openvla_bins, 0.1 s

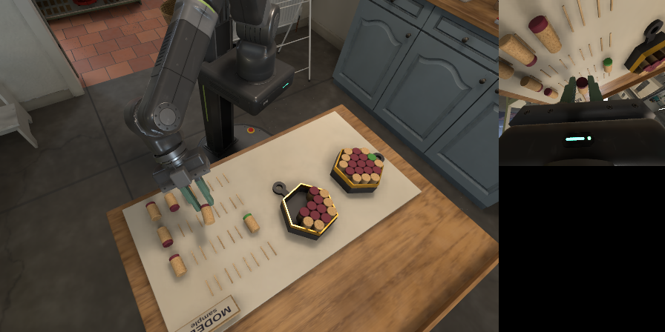R -106 84 601, 39 80 46, 91 -41 -5, 22. Base. Camera 632, 4 -56 -83

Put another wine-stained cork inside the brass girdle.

145 122 126 137 139 129 0 128 128 128
